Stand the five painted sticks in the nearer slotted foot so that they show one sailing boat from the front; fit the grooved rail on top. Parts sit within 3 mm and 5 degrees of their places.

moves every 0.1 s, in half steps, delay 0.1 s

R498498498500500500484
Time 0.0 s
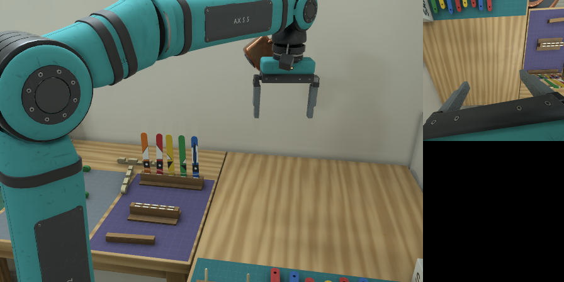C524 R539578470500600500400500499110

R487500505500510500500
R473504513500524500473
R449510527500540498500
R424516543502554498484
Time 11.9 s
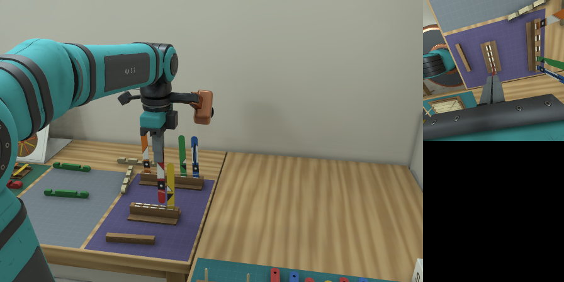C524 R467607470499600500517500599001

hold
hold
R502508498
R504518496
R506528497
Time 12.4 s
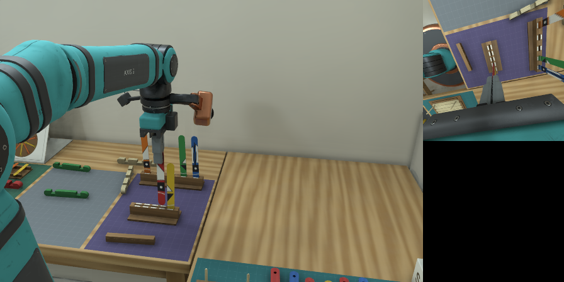C524 R467607469499600500517500599001

R504532496
R504532498
R502530498
R500520498
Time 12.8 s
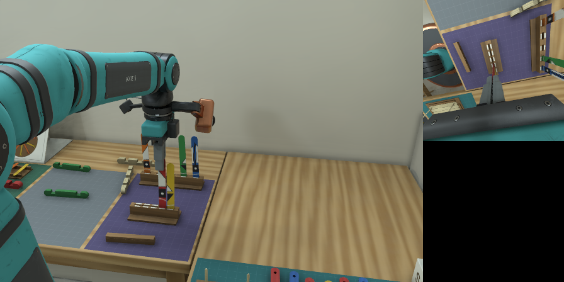C524 R468612469499600500517500599001

R500512498
hold
hold
R500500498500500500527
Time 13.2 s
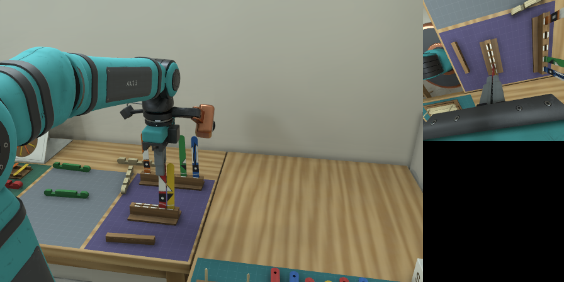C524 R468615469499600500517500599001

hold
hold
hold
R500494498
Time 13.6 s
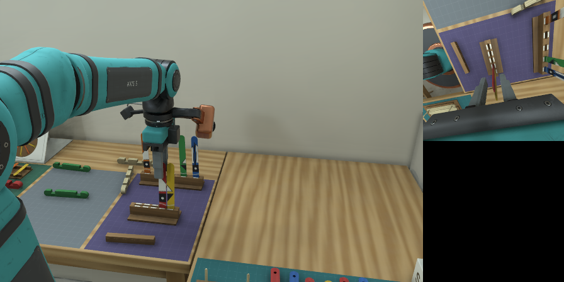C524 R468615469499600500517500599028

R500480498
R500460500
R503436506
R508424521
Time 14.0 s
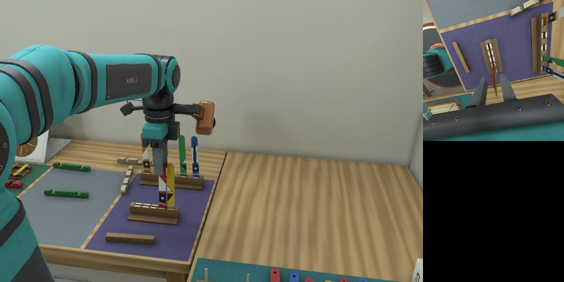C524 R468612469499600500517500599028

R521432550
R537452580500500498500
R548474605
R553488618498500496500
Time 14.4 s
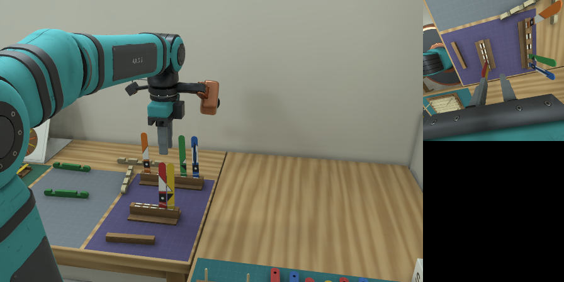C524 R472602477500600500517500599028

R554494624
R554500624500500496500
R553510616500500496500
R547524601
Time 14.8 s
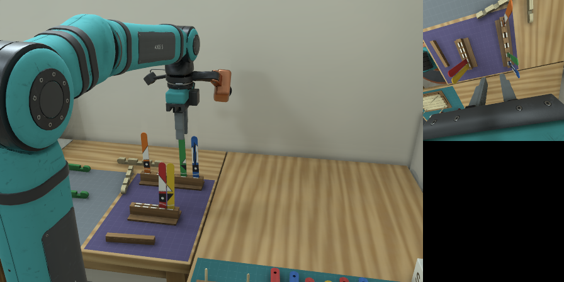C524 R481601497501600499517501599028

R533542572500500496500
R520558542
R508562519
R501556506
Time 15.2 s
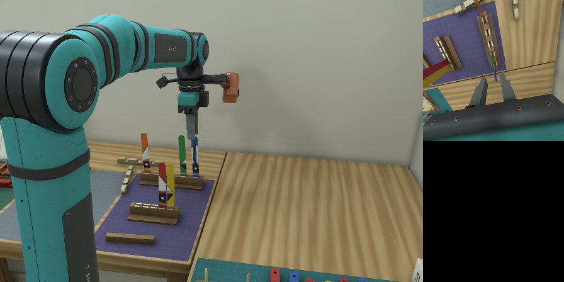C524 R486608508503600499517501599028

R500538502
R498520498
hold
hold
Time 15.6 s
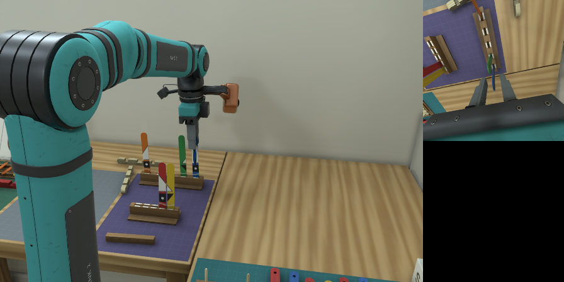C524 R486615509503600499517500599028

hold
R498498498500500500472
hold
hold
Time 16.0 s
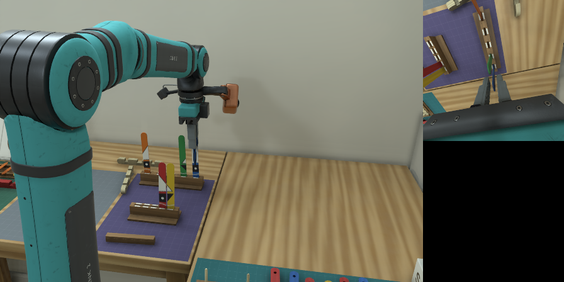C524 R486615509503600499517500599005

hold
R500494498
R498478498
R498460498
R491440491
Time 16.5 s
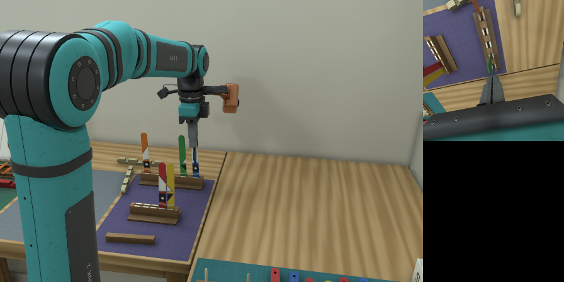C524 R486614509503600499517500599001

R482430480
R462442454
R442462430502500502500
R424484408
